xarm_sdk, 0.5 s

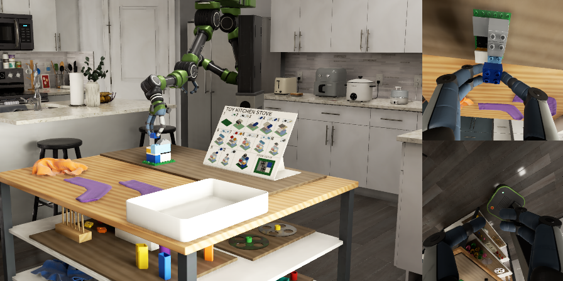R 346 -176 1120, 0 0 -100, -79 -62 0, 21, tips 0 -19 129, 12 18 131, -12 18 131. L 120 873 1027, 9 13 -99, -90 44 -2, 26, tips 0 20 144, 12 -22 146, -12 -23 146. Base. Camera -858 3006 1410, 31 -94 -18, -95 -31 0
right.set_servo_cartesian([345.8, -175.5, 1120.5, 179.9, 0.1, -52.0])
right.set_gripper_position(140)
right.move_thumb(0.0, -19.4, 129.3)
right.move_index(11.5, 18.5, 130.8)
right.move_middle(-11.5, 18.4, 130.7)
left.set_servo_cartesian([120.1, 872.8, 1026.7, -178.6, 9.1, -115.8])
left.set_gripper_position(172)
left.move_thumb(0.0, 20.4, 144.4)
left.move_index(11.5, -22.0, 146.4)
left.move_middle(-11.5, -22.5, 146.1)
base.move(0.0, 0.0, 0.0)

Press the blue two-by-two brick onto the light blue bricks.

right.set_servo_cartesian([345.7, -174.6, 1120.7, 179.9, 0.0, -51.9])
right.set_gripper_position(138)
right.move_thumb(0.0, -19.0, 128.9)
right.move_index(11.5, 18.4, 130.4)
right.move_middle(-11.5, 18.1, 130.7)
left.set_servo_cartesian([118.0, 875.4, 1014.3, -177.5, 8.5, -114.7])
left.set_gripper_position(74)
left.move_thumb(0.0, -0.4, 135.6)
left.move_index(11.5, -3.1, 139.4)
left.move_middle(-11.5, -4.6, 140.1)
base.move(0.2, -0.1, 0.0)
